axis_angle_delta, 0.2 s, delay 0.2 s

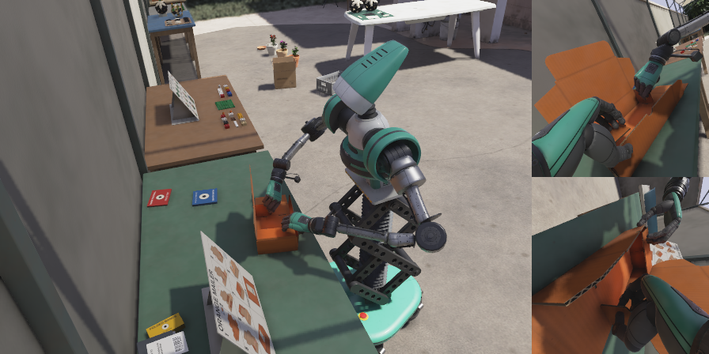R 450 -115 33, 61 -1 -79, 5 100 2, 0, tips 16 34 107, 20 48 107, 6 45 63, -10 43 56, -22 42 50. L 383 96 80, 16 -50 -85, -64 60 -48, 35, tips 16 -21 124, 21 -71 125, 4 -71 125, -12 -73 122, -27 -74 109. Base. Camera 722 1332 1122, -16 -83 -53, -97 24 -8

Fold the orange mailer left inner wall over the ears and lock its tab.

right position: 0.1 -0.1 -0.6; rotation: -0.32 0.92 0.24 0.4; thumb: 0.4 1.6 -1.2; index: 0.4 -1.8 -1.5; ring: 0.0 0.0 0.0; little: 0.0 0.0 0.0
left position: 0.2 -0.2 -0.2; rotation: 0.47 0.55 -0.69 4.1; gripper: 3.5; thumb: -0.1 0.0 0.0; index: 0.0 0.0 0.0; middle: 0.0 0.0 0.0; ring: 0.0 0.0 0.0; little: 0.0 0.0 0.0
base: 0.0 0.0 0.0
